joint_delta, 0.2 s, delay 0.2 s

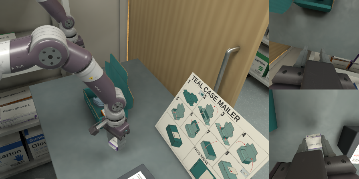R joints 10 47 22 80 -1 29 -30, 501 -268 81, 1 -1 -100, 36 -93 1, 43. L joints 6 39 15 93 0 25 -96, 516 234 150, 14 1 -99, -99 0 -14, 40. Torso joints 829. Base. Camera 266 -808 846, 38 67 -64, 89 -46 4

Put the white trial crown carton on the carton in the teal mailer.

R372491483484505533722490 L500499500501501499499500 B500500500
